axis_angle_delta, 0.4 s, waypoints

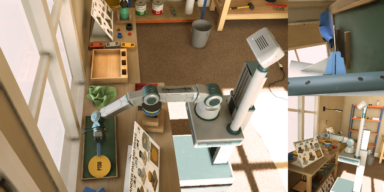R 746 268 52, -3 95 -31, 2 -31 -95, 0. Base. Camera 578 1077 1530, -6 -64 -77, -100 7 2

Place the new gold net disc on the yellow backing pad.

position: -0.1 0.0 4.9; gripper: 0.0
